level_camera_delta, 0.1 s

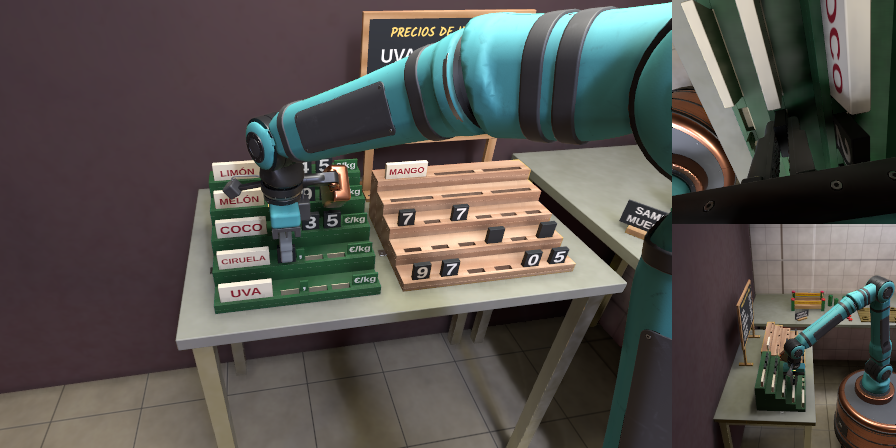R -84 497 628, 0 100 0, -18 0 98, 10. Camera 526, 1 57 82, 100 -2 0

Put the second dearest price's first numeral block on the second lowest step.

R500500500500500500490
